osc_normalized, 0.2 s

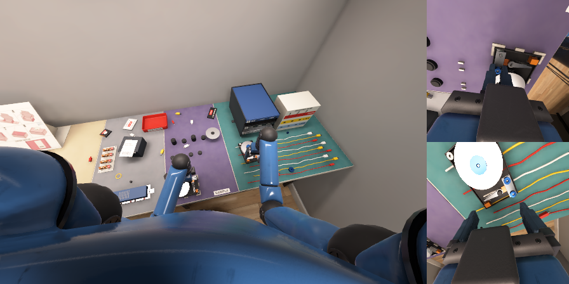R 491 -181 74, 0 1 -100, 8 -100 -1, 94. L 325 180 35, 0 0 -100, -94 -35 0, 14. Base. Camera 98 10 821, 52 7 -85, 14 -99 0

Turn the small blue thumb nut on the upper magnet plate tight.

[0.000, 0.000, 0.000, 0.000, 0.000, 0.000, -1.00, 0.000, 0.000, 0.000, 0.000, 0.000, -0.699, 0.83, 0.000, 0.000, 0.000]
